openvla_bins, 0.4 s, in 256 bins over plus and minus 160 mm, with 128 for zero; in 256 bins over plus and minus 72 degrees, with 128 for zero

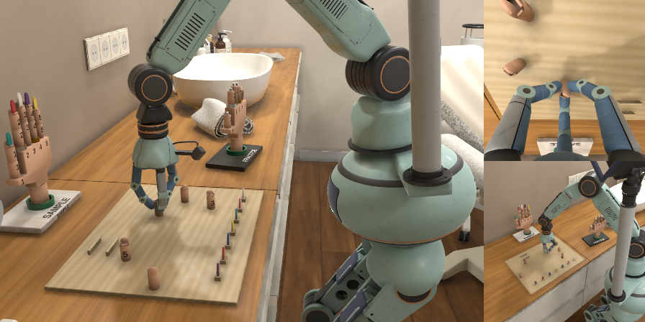R -174 88 1008, 1 93 36, -60 29 -74, 11, tips 0 -13 145, 11 7 146, -12 8 145. Base. Camera 482, -1 -93 -36

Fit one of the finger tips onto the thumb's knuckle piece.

133 104 131 128 138 132 30 128 128 128 128 128 128 128 128 128 128 128 128
